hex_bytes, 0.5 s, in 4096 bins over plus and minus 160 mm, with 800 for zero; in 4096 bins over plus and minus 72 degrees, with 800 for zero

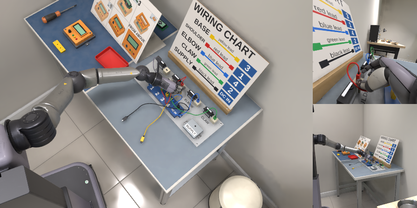R 142 1237 669, 68 66 33, 59 -21 -78, 11, tips 11 23 104, 13 57 105, 6 37 62, -9 34 55. Base. Camera 1286, 2 91 42, 100 -2 0

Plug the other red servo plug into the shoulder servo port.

8C08894688495F781AB2784B857810800800800800800800800800800800800800
